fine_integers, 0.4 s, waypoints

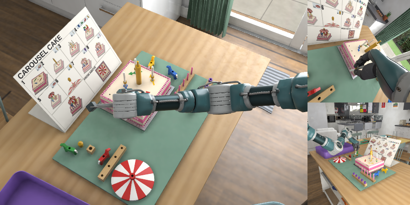R 590 -410 162, -1 -1 -100, -11 -99 1, 4, tips 15 37 125, 24 53 125, 6 58 126, -10 42 56, -22 42 51. Base. Camera 595 235 1143, -10 -56 -82, -99 17 0
59003,-40959,16227,31245,-1770,-76,399,1525,3678,12469,2392,5338,12529,641,5816,12614,-987,4214,5598,-2195,4178,5081,0,0,0

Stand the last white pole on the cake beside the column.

53568,-49581,16931,30519,-6470,-106,0,1526,4577,12169,2292,5038,12429,541,5116,12214,-987,4314,5598,-2159,4179,5072,-5,9,-1
